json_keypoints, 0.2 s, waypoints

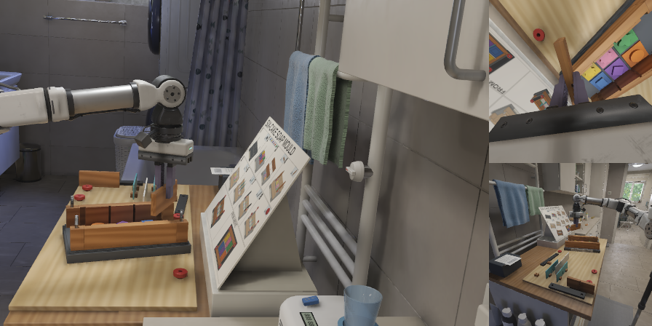R 758 -246 172, 0 0 -100, -93 36 -1, 11. Camera 760 -1424 552, 14 96 -25, 99 -13 7
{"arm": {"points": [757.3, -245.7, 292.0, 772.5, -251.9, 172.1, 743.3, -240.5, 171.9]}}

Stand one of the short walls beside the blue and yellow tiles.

{"arm": {"points": [758.9, -174.0, 290.0, 769.2, -173.6, 170.0, 748.7, -174.6, 170.0]}}
